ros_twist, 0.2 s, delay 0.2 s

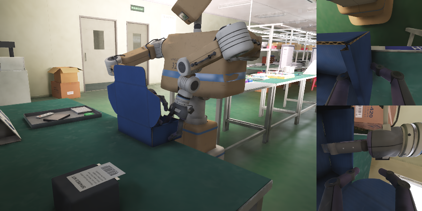R 377 133 925, 16 91 -38, -9 40 91, 45, tips 0 -32 146, 0 30 147. L 335 129 823, 22 -22 -95, 3 98 -22, 4, tips 0 9 143, 0 -11 145. Base. Camera 949 749 1159, -65 -73 -23, -75 66 1

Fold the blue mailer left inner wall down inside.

right_twist: {linear: {x: 0.001, y: -0.008, z: -0.034}, angular: {x: 0.00, y: 0.00, z: 0.00}}
right_gripper: {position: 0.045}
right_thumb: {thumb_x: 0.000, thumb_y: 0.000, thumb_z: 0.000}
right_index: {index_x: 0.000, index_y: 0.000, index_z: 0.000}
left_twist: {linear: {x: 0.000, y: 0.000, z: 0.000}, angular: {x: 0.00, y: 0.00, z: 0.00}}
left_gripper: {position: 0.000}
left_thumb: {thumb_x: 0.000, thumb_y: 0.000, thumb_z: 0.000}
left_index: {index_x: 0.000, index_y: 0.000, index_z: 0.000}
cmd_vel: {linear: {x: 0.000, y: 0.000}, angular: {z: 0.00}}
